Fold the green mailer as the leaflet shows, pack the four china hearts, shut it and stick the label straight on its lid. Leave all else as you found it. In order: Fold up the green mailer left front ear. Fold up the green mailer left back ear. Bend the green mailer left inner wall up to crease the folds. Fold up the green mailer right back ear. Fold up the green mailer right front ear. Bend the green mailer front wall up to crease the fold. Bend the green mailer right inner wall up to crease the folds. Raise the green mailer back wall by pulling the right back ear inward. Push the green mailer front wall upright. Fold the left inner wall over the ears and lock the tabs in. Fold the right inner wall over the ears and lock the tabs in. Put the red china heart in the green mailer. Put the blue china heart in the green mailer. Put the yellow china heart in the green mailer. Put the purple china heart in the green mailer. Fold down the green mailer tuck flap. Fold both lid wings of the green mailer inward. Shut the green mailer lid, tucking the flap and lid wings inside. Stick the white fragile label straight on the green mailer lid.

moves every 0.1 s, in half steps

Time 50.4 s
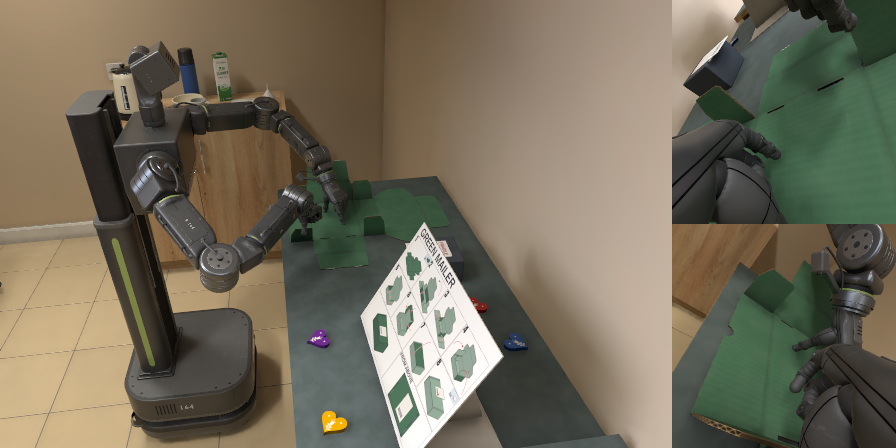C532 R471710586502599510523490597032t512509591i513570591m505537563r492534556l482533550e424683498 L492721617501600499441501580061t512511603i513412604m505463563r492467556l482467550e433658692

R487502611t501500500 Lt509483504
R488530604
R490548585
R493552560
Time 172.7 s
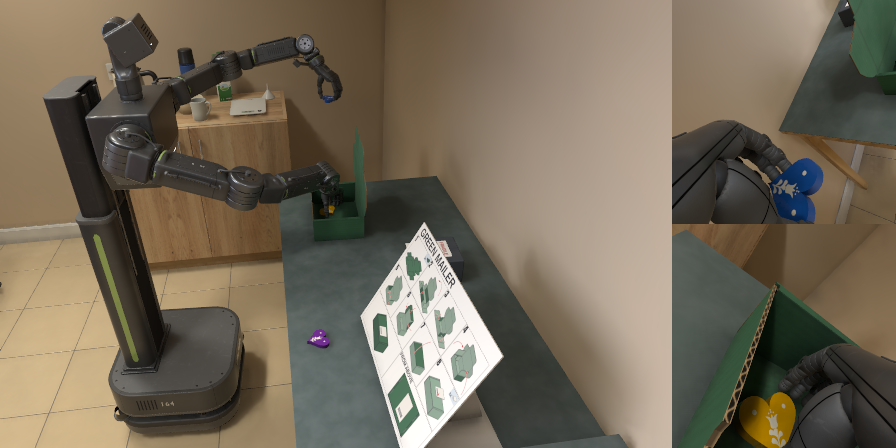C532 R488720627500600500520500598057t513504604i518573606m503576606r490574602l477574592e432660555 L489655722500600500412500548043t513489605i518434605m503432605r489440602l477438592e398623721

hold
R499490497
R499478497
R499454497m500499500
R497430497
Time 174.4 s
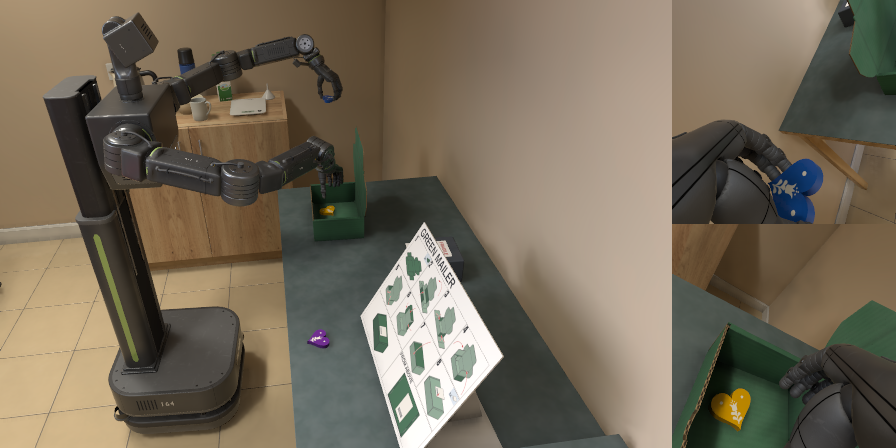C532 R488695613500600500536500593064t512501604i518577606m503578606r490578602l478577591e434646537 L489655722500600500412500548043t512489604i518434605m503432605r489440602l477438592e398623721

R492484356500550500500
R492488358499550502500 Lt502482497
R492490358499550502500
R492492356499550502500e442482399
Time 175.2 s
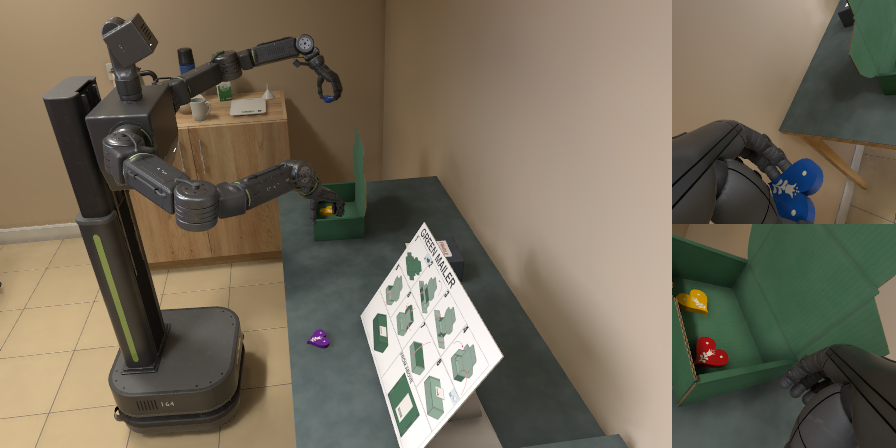C532 R486692567500600500581500559064t512501604i518577606m503578606r490578602l478576591e416641501 L489654722500600500412500548043t513489605i518434605m503432605r489440602l477438592e398623721

R492502356500550500500
R492504358499550502500e433488444
R492508358499550502500
R493510359499550502500
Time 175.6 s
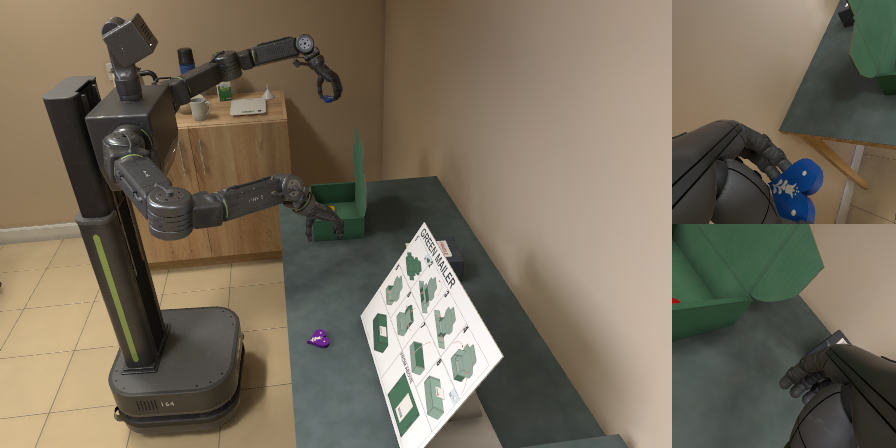C532 R485693544500600500594500534064t512501604i518577606m503578606r490578602l478576591e405639491 L489654722500600500412500548043t513489605i518434605m503432605r489440602l477438592e398623721

R493512359500550500500
R493514359500550500500
R492514358498550499500
R492516358498550499500
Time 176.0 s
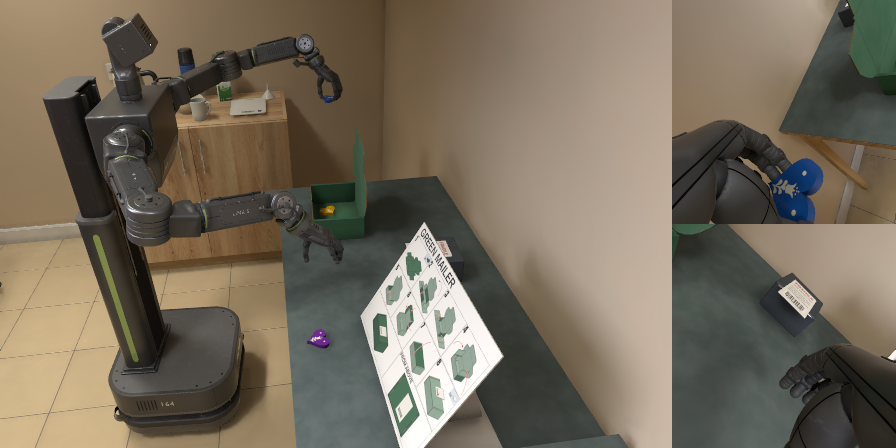C532 R484696520500600501600500507064t512501604i518577606m503578606r490578602l478576591e395639485 L489654722500600500412500548043t513489605i518434605m503432605r489440602l477438592e398623721

R492518358498550499500
R493522359500550500500
R493524361500550500500
R493526361500550500500e487496494
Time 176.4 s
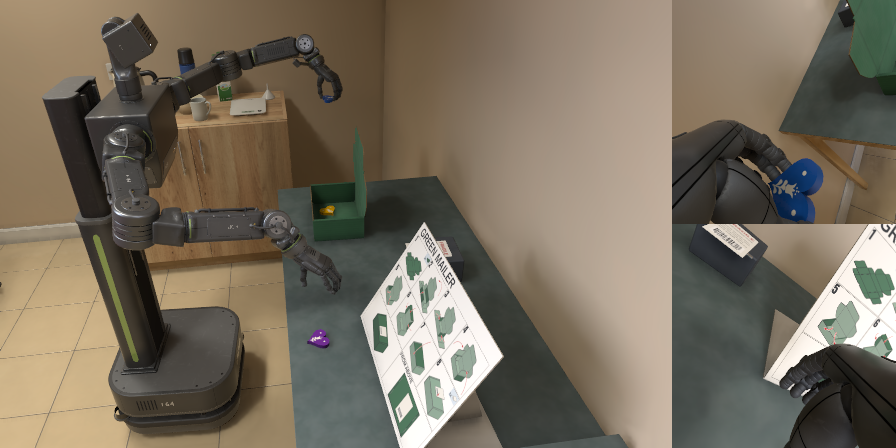C532 R483699497500600501598500478064t512501604i518577606m503578606r490578602l478576591e389639482 L489654722500600500412500548043t513489605i518434605m503432605r489440602l477438592e398623721

R493528361498550499500
R492526367498548499500
R493520405497534501500
hold
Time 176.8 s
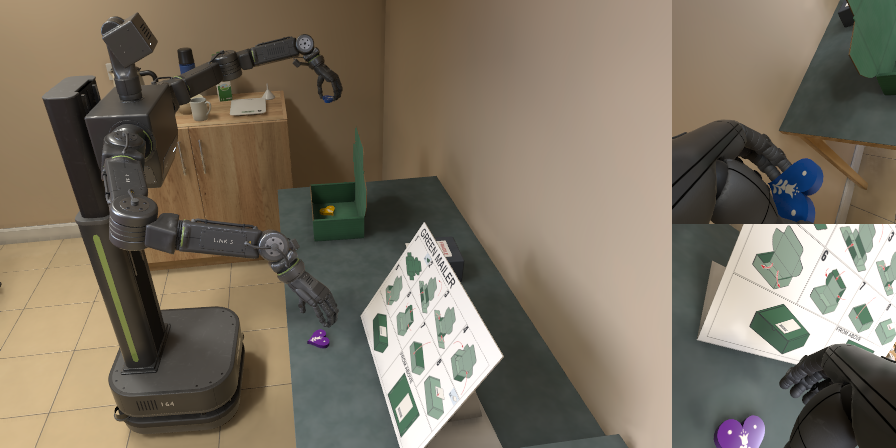C532 R482704478500600501589500455064t512501604i518577606m503578606r490578602l478576591e388639482 L489654722500600500412500548043t513489605i518434605m503432605r489440602l477438592e398623721

R498502484
R499500497498502499500
hold
hold
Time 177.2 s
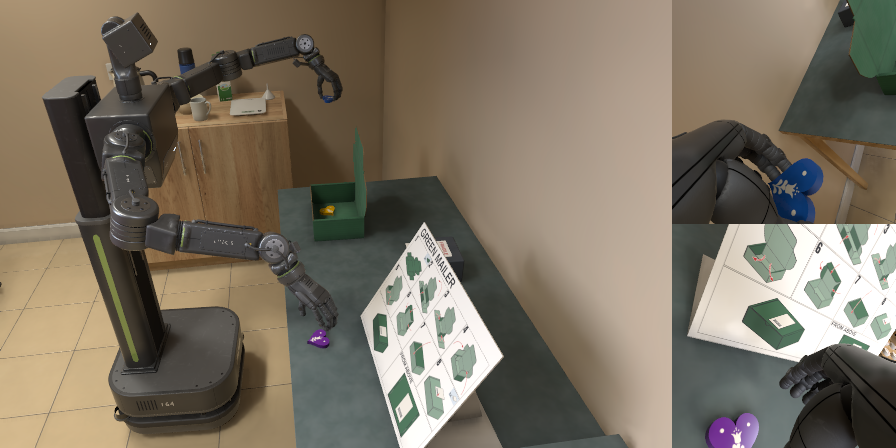C532 R482704477500600500589500454064t512501604i518577606m503578606r490578602l478576591e388639482 L489654722500600500412500548043t513489605i518434605m503432605r489440602l477438592e398623721

hold
R501530498500502500500
R504562495500504500500
R504582495
R502580496
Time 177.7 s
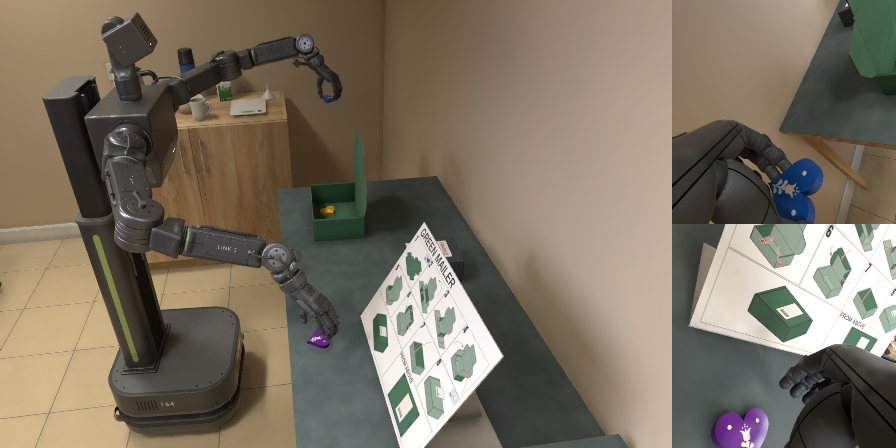C532 R482711476500600500588500453064t512501604i518577606m503578606r490578602l478576591e391642483 L489654722500600500412500548043t513489605i518434605m503432605r489440602l477438592e398623721

R498562499
R497544501
R497524501
hold
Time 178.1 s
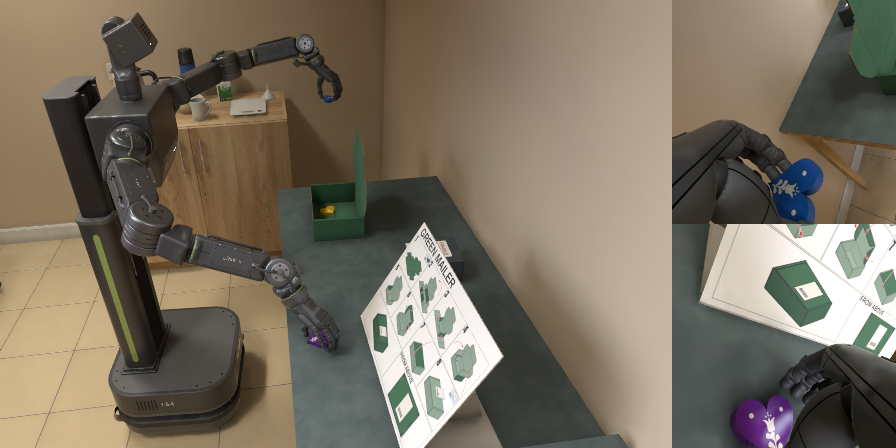C532 R482720476500600500588500452064t512501604i518577606m503578606r490578602l478576591e393645485 L489654722500600500412500548043t513489605i518434605m503432605r489440602l477438592e398623721

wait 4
R499500502
hold
hold
Rt500505500i500496500m500495500r500494500l499495500
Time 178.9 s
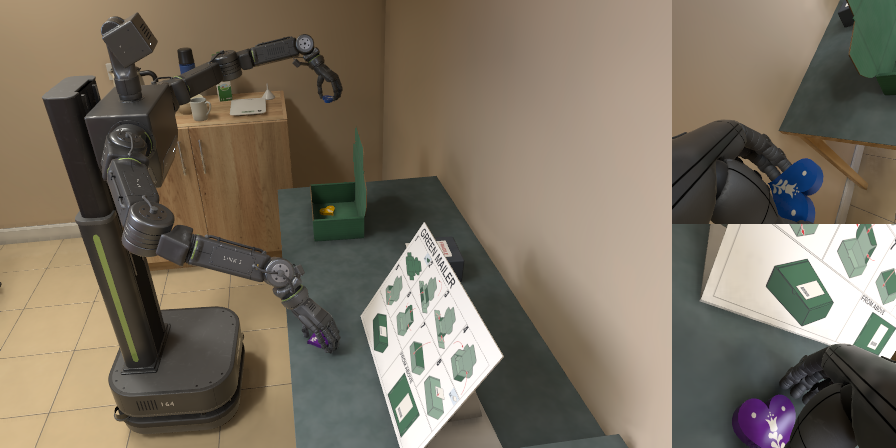C532 R482721476500600500588500452064t512501604i518577606m503578605r490577602l478576591e393645485 L489654722500600500412500548043t513489605i518434605m503432605r489440602l477438592e398623721

hold
Rt500505500i500496500r500494500l500495500
Rt500505500i500496500m500495500r500495500l500495500
Rt500505500i500496500m500495500r500495500l500494500
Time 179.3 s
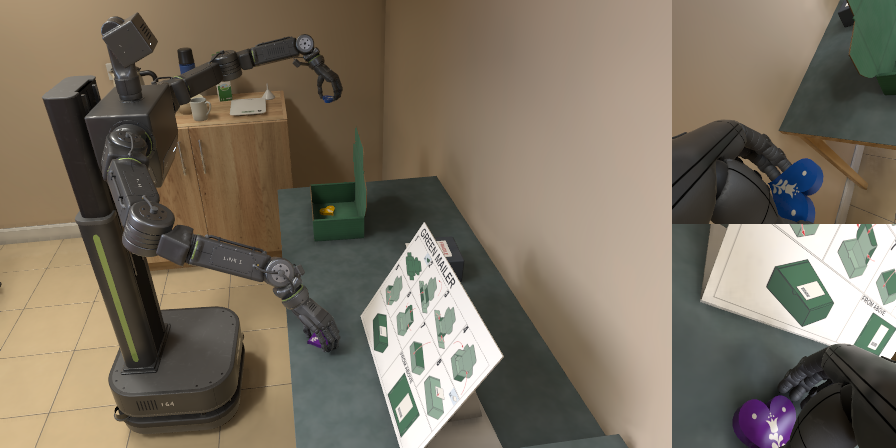C532 R483721476500600500588500452052t513507604i518572606m503574605r490570602l477568592e393645485 L489654722500600500412500548043t513489605i518434605m503432605r489440602l477438592e398623721

Rt500505500i500496500m500495500r500495500l500495500
Rt500505500i500495500m500495500r500495500l500495500
Rt500504500i500495500m500495500r500495500l500495500
Rt500499500i500500499m500495500r500495500l500495500
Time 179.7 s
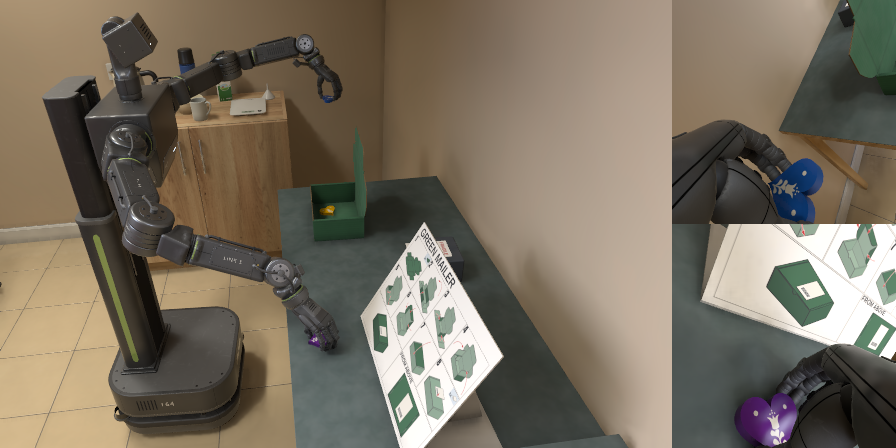C532 R483721476500600500588500452045t512511605i518568606m503569605r490563602l477562592e393645485 L489654722500600500412500548043t513489605i518434605m503432605r489440602l477438592e398623721

Rm500495500r500495500l500495500
Ri500501500m500495500r500496500l500495500
Rt500505500i500498501m500499500r500502500l500505500
Rt501513499i500494500m500499499
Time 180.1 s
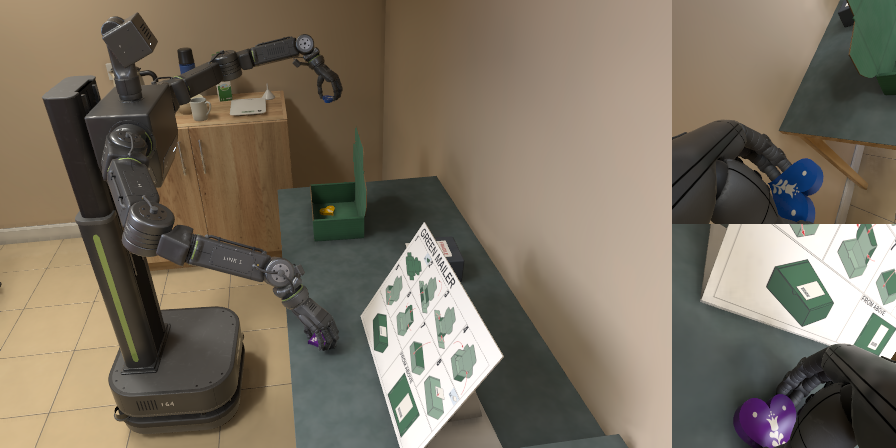C532 R483721476500600500588500452045t513510605i518568606m503568605r490561602l477561592e393645485 L489654722500600500412500548043t513489605i518434605m503432605r489440602l477438592e398623721

Rt501520497i500490499m500497499
Ri500490499m501495499
Rt501518497i499488499m501492499r500499500l500499500
hold
Ri499488498
hold
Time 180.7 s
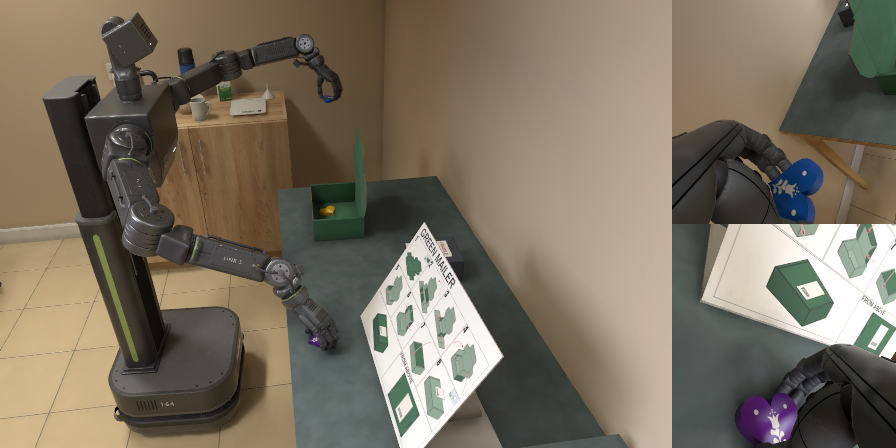C532 R483721476500600500588500452042t513513604i518567606m503568605r490562602l477563592e393645485 L489654722500600500412500548043t513489605i518434605m503432605r489440602l477438592e398623721

hold
R497486501 L511494461490492502500
R497470501 L525492421482486505500
R498444499 L534494386476478509500
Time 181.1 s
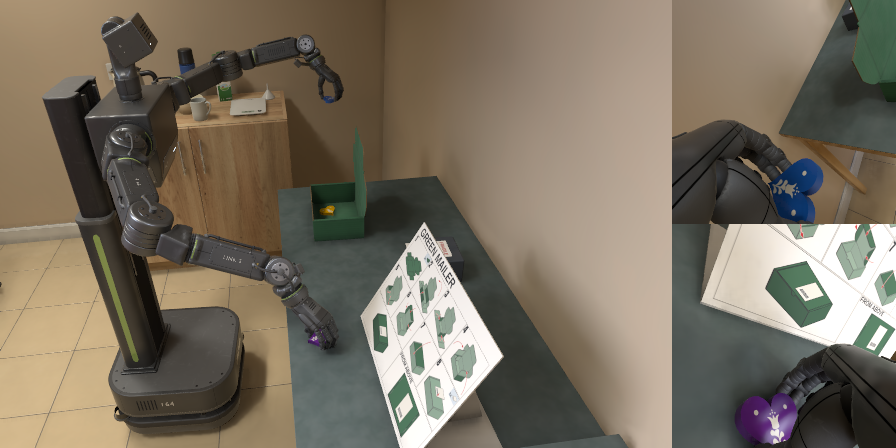C532 R482719476500600500588500452042t513513605i518567605m503568605r490562602l477563592e393645485 L491654717499600496411501545043t513489605i518434605m503432605r489440602l477438592e399623721

R498428499 L533500374478472514500
R500440500 L526508369483468519500e533490471
R497462501 L520516369488464521500e532486468
L513524370493462521500e537484466
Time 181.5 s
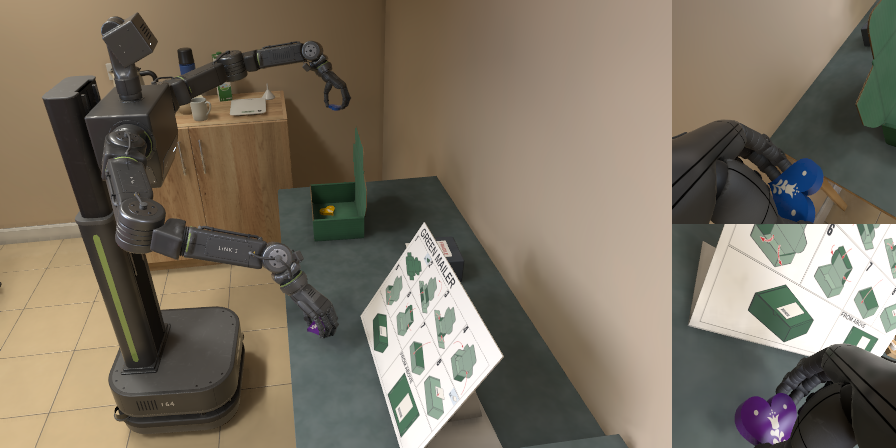C532 R483710476500600500588500452042t513513605i518567605m503568605r490562602l477563592e390642483 L496655696491598485405496530043t513489605i518434605m503432605r489440602l477438592e405622716

L508532370500460520500e537482462
L503538372504458520500e539480456
L498544372508458517500e543478449
L495552375511458514500
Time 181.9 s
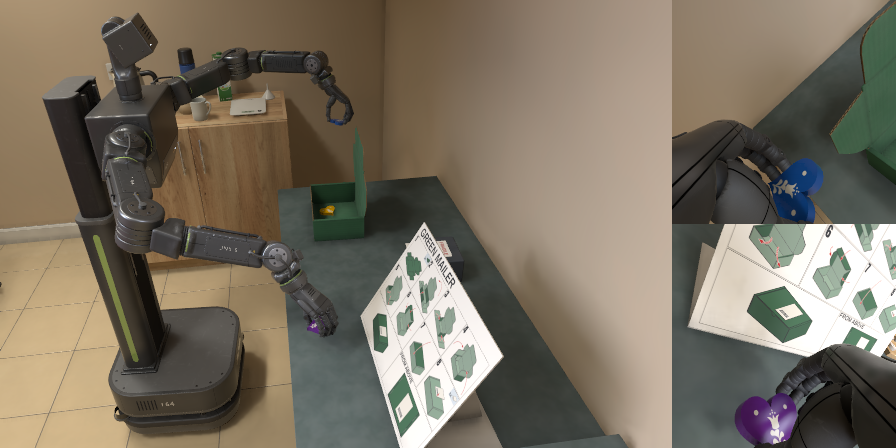C532 R483710476500600500588500452042t513513605i518567605m503568605r490562602l477563592e390641483 L497661674483597483401484507043t513489605i518434605m503432605r489440602l477438592e410619710

L493556379513458510500
L492562382515458507500
L491566384517458501500
L488570385517458497500
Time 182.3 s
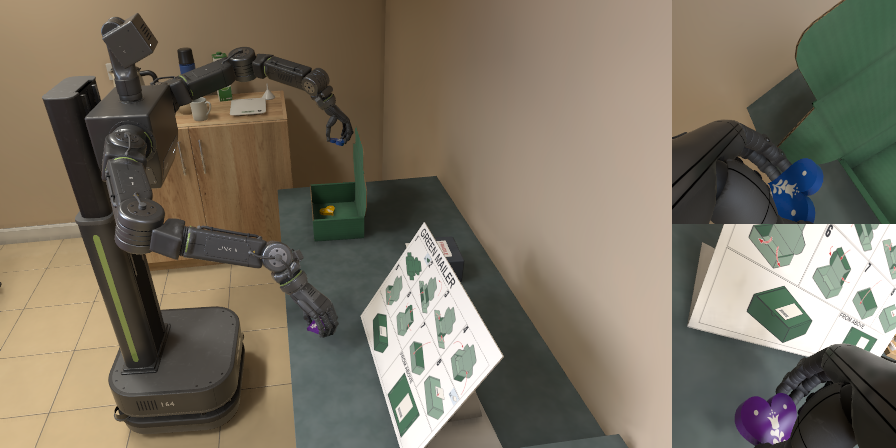C532 R483710476500600500588500452042t513513605i518567605m503568605r490562602l477563592e390642483 L496671655482598487404480482043t513489605i518434605m503432605r489440602l477438592e418617699

L488572385519458493500e552502399
L489576388517460488500
L490578390518460484500
L491580393515462481500
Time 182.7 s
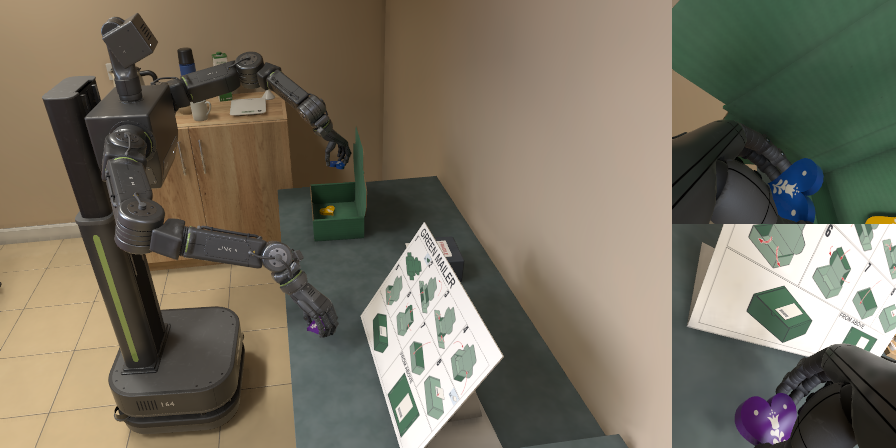C532 R483710476500600500588500452042t513513605i518567605m503568605r490562602l477563592e390642483 L495684636489599494410488459043t513489605i518434605m503432605r489440602l477438592e426618682

L491576399514466478500
L494554427510476483500
L494530460505486489500
hold
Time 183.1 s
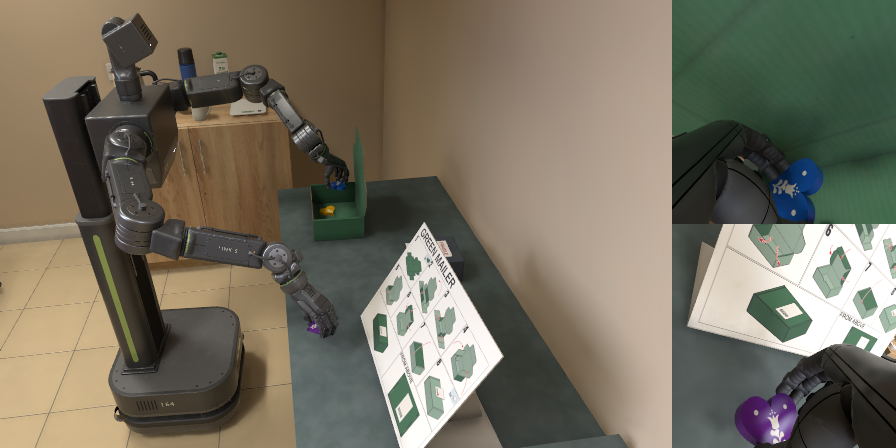C532 R483710476500600500588500452042t513513605i518567605m503568605r490562602l477563592e390642483 L495694622499600500417499445043t513489605i518434605m503432605r489440602l477438592e431624667

hold
hold
hold
hold
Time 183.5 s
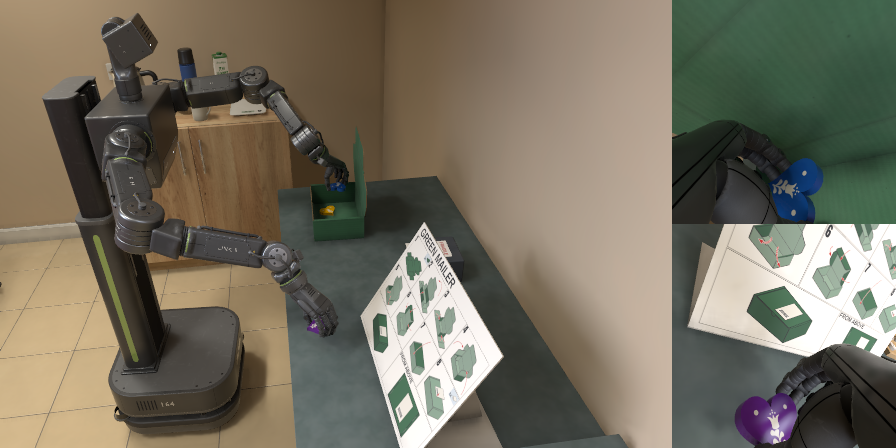C532 R483710476500600500588500452042t513513605i518567605m503568605r490562602l477563592e390642483 L494694622500600500417500444043t513489605i518434605m503432605r489440602l477438592e431624666

hold
L497498507
hold
L499498508
hold
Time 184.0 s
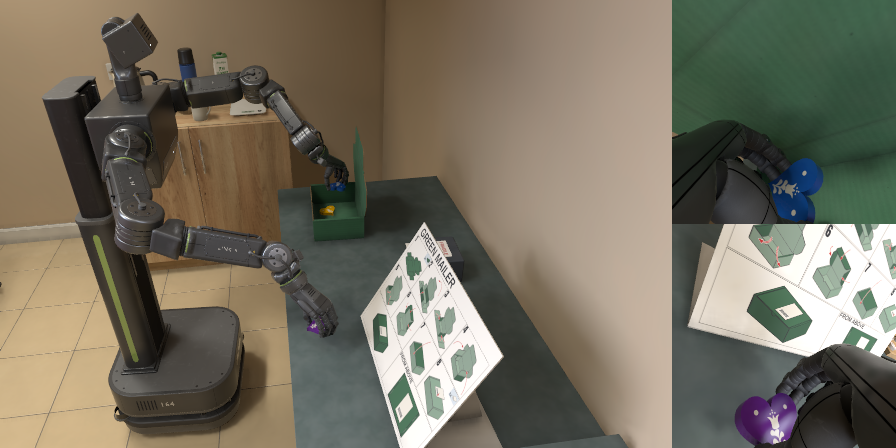C532 R483710476500600500588500452042t513513605i518567605m503568605r490562602l477563592e390642483 L494694623500600500417500444043t513489605i518434605m503432605r489440602l477438592e431624667

L498498504
hold
hold
L510536502e505524480
L521574503e507548466
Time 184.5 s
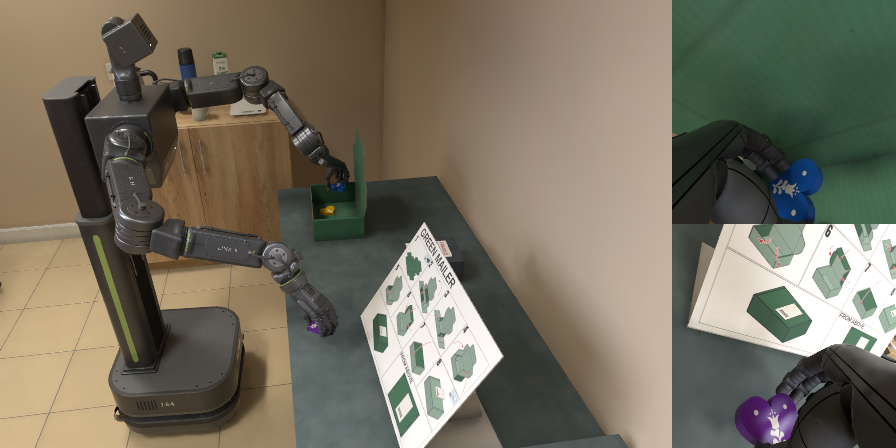C532 R482710476500600500588500452042t513513605i518567605m503568605r490562602l477563592e390642483 L495695623500600500417500444043t513489605i518434605m503432605r489440602l477438592e431625667

L525604503
R499498502 L522606501
L514592502
L505576502
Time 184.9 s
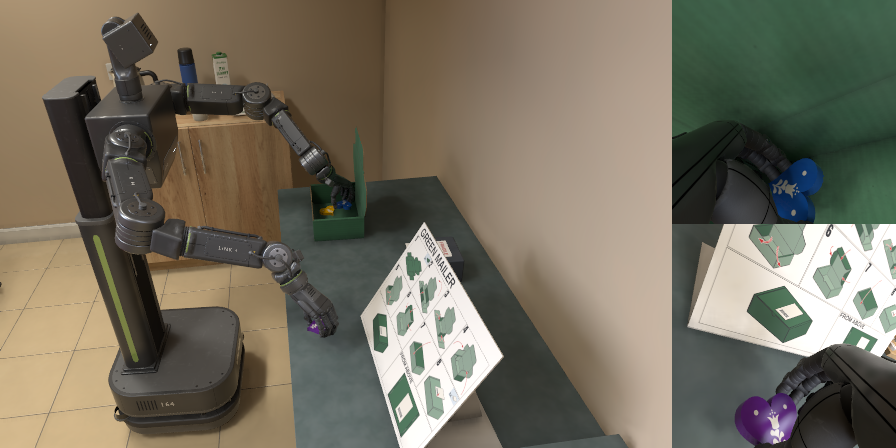C532 R483710476500600500588500452042t513513605i518567605m503568605r490562602l477563592e390641483 L499714623499600500417499444043t513489605i518434605m503432605r489440602l477438592e432636661

L501554503
L497536501
L497518501
hold
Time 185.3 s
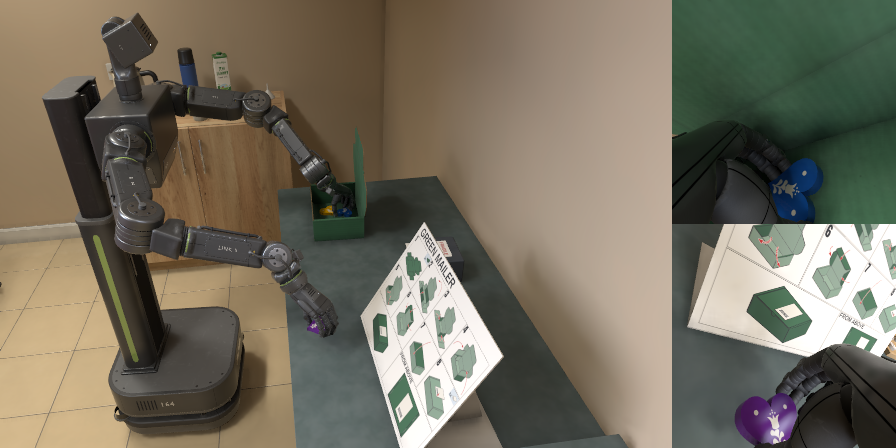C532 R483710476500600500588500452042t513513605i518567605m503568605r490562602l477563592e390641483 L499720623500600500417500444043t513489605i518434605m503432605r489440602l477438592e431642659

hold
hold
L497500503t501486499i500509499m499505500
Lt500495500i500503500m500502500
Lt500501500i500499500m500499500r500499500l500499500
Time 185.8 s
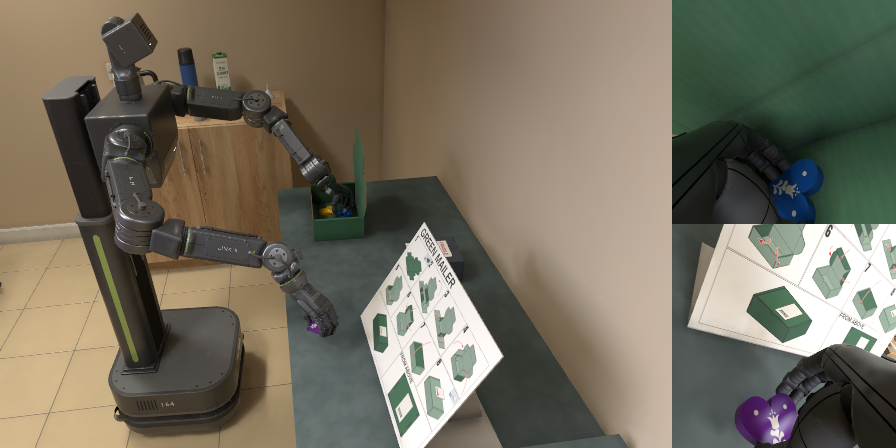C532 R483710476500600500588500452042t513513605i518567605m503568605r490562602l477563592e390641483 L499720623500600500417500444044t513490605i518434605m503432605r489440602l477438592e431642659

Lt500501500m500498500r500498500l500498500
Lt500501500i500498500m500497500r500497500l500497500
Lt500501500i500497500m500497500r500497500l500497500
Lt500505500i500493500m500493500r500493500l500493500
Lt500504500i500493500m500493500r500489500l500491500
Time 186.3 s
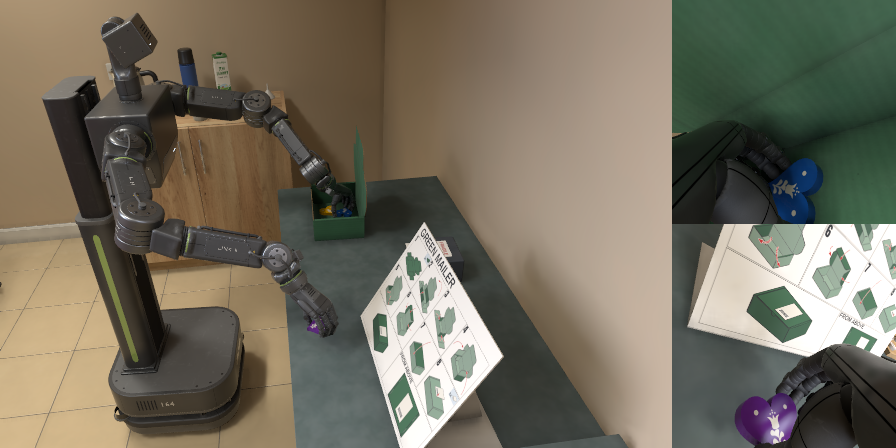C532 R483710476500600500588500452042t513513605i518567605m503568605r490562602l477563592e390641483 L499720623500600500417500444054t513494605i518428605m503427605r489433602l477431592e431642659

Li499494500m500494500
Lt500500499m500496500
Li500501500m500497500
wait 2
L499498502t500500501
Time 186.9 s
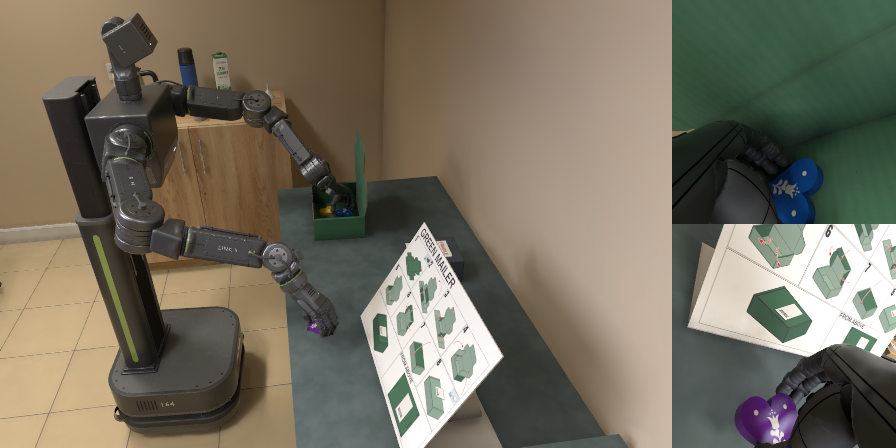C532 R483710476500600500588500452042t513513605i518567605m503568605r490562602l477563592e390641483 L499720623500600500417500444058t513495604i518425605m503423605r489426602l477426592e431642659

L499494502m500500501
L497484501i500501500
Rt500519497i500490499m500493499 L497468501m500502500
L497442501m500503500
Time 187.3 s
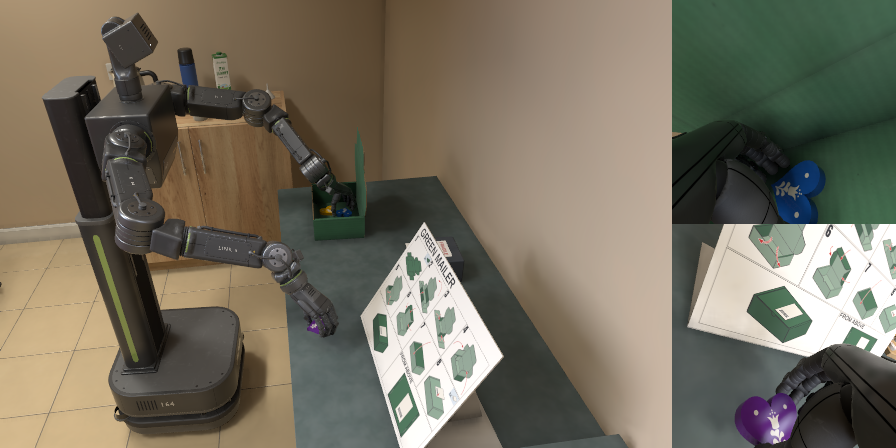C532 R483710476500600500588500452042t513513605i518567605m503568605r490562602l477563592e390641483 L499718623500600500417500444058t513495605i518426605m503423606r489426602l477426592e431641659

L499424502m500503500
L497436503m500502500
L497462503
hold
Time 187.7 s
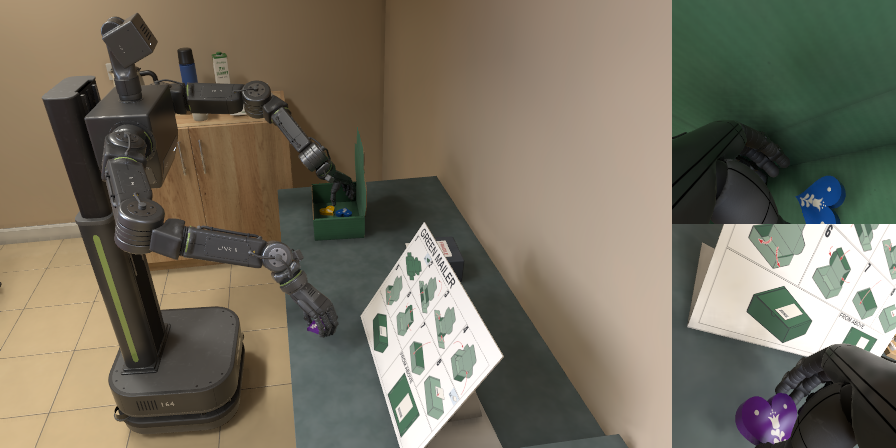C532 R482710476500600500588500452042t512513605i518567605m503568606r490562602l477563592e390641483 L499708623500600500417500444056t513495605i518426605m503426605r489426602l477426592e432635662

hold
hold
R503482543500496500500 L482454501
R506470584502490501500 L467414505
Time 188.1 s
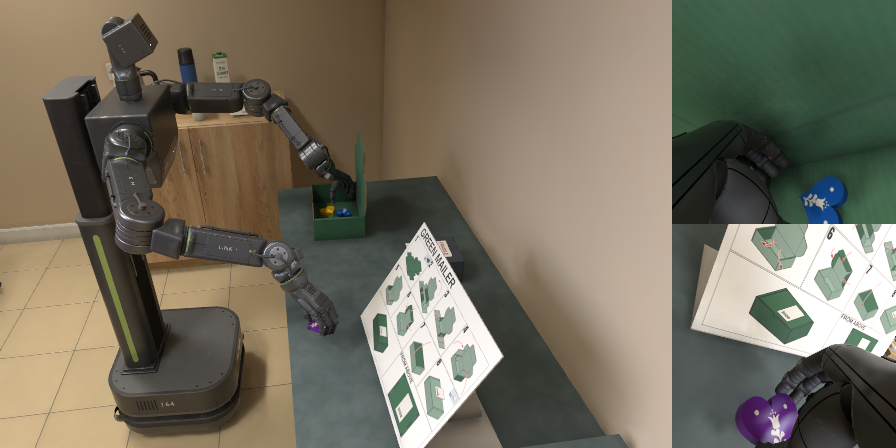C532 R483709479500600500588500453042t512513605i518567605m503568606r490562602l477563592e390641483 L498705623500600500417500444056t513495605i518426605m503426605r489426602l477426592e432634663

R509458620502486501500e517490506 L464396530e492426558
R509458631504484502500e525490509 L474412563e486424566
R509462636504484502500 L486434590e479430570
R509466636504484502500t502518496i499489498 L491450603e474444576
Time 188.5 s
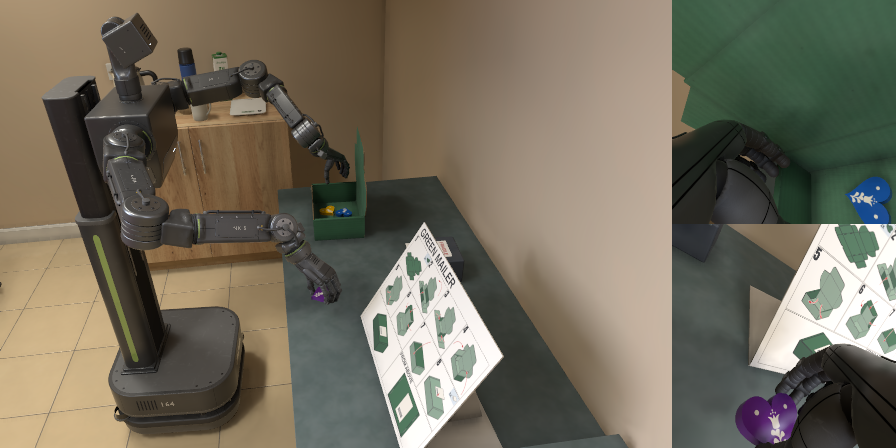C532 R485703497499600501592501460042t512513605i518567605m503568606r490562602l477563592e393640484 L495692631500600500417500444056t513495605i518426605m503426605r489426602l477426592e429622673

R509470636502484501500 L492462610e471458579
R509472636502482501500 L491468612
R506476637504484502500 L491470612
R506478637504484502500 L492472606
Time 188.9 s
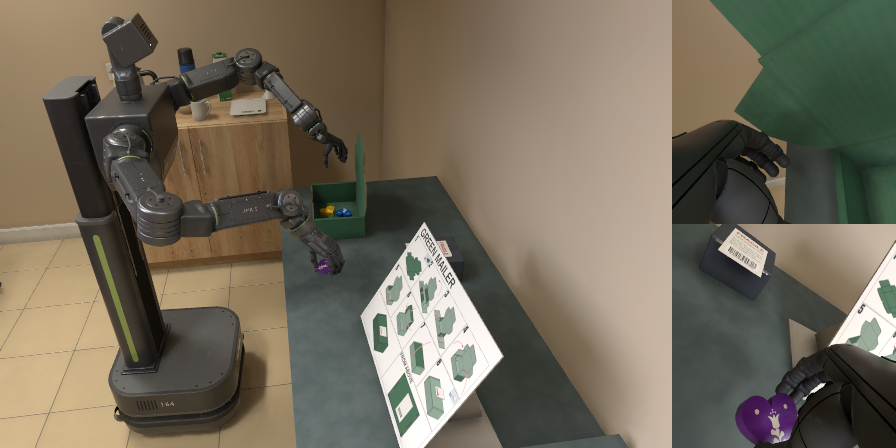C532 R486699519498600502595502469042t513513604i518567605m503568606r490562602l477563592e400640488 L494686648500600500417500444056t513495605i518426605m503426605r489426602l477426592e424615687

R508482638504484502500 L493478578
R508484638502484501500e566504549
R509486636502484501500e566504554
R509488636503484499500e566500558
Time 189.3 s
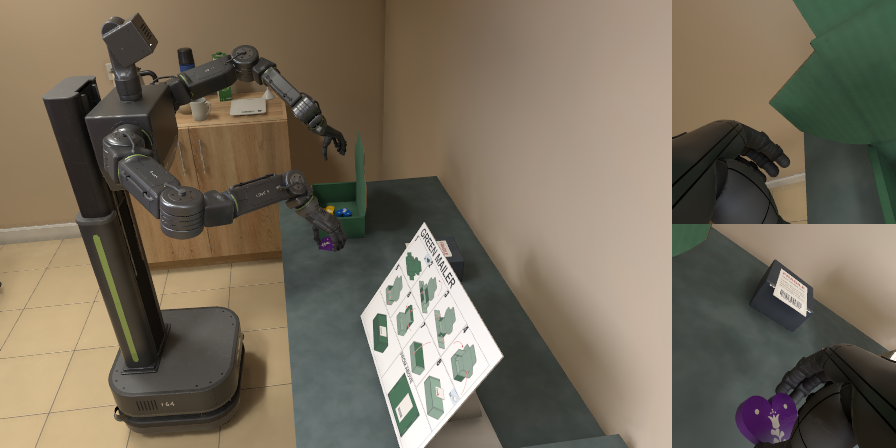C532 R488696544497600504598504478042t513513604i518567605m503568606r490562602l477563592e410641495 L493684658500600500417500444056t513495605i518426605m503426605r489426602l477426592e421615694

R509490636503482499500
R508490638501482498500
R507492639500484500500
R508494638499484497500
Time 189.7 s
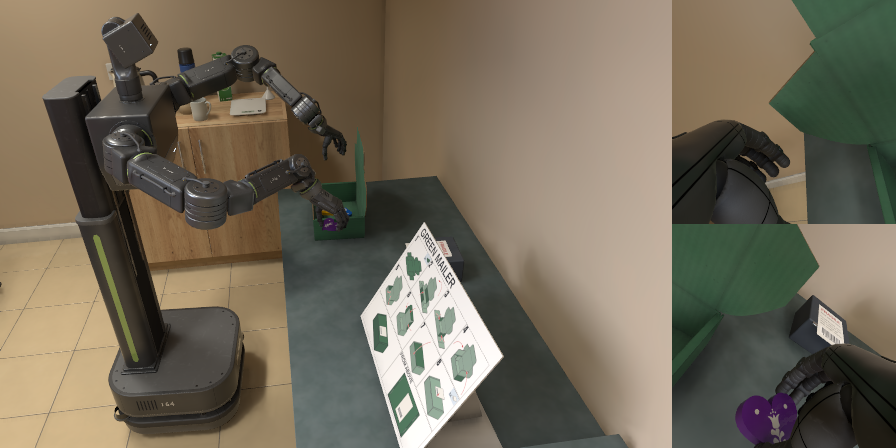C532 R490695566497600504599503488042t513513604i518567605m503568606r490562602l477563592e420642506 L493684658500600500417500444056t513495605i518426605m503426605r489426602l477426592e421615694

R510496638499484497500
R510496638499484497500e555506597
R510496638499484497500e552502604
R511496637497484497500e545500608
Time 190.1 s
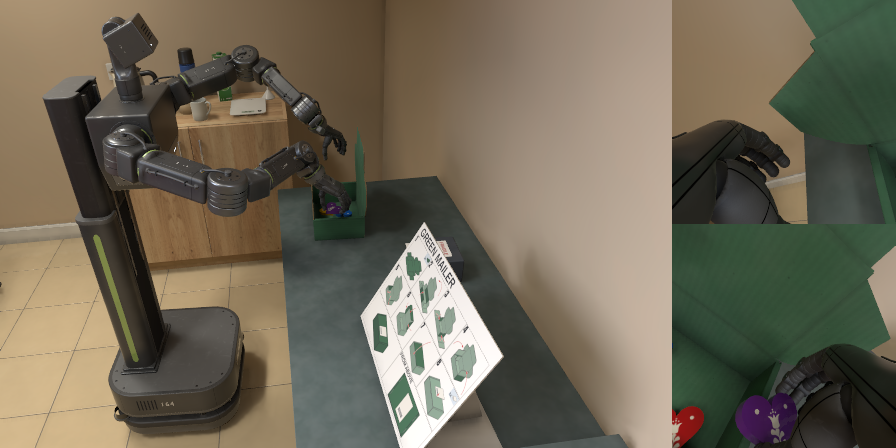C532 R492695589498600502600502497042t513513604i518567605m503568606r490562602l477563592e429644521 L493684658500600500417500444056t513495605i518426605m503426605r489426602l477426592e421614694

R511496637497482497500e540502615
R511496630496484494500e532502613
R508496594498488495500
hold
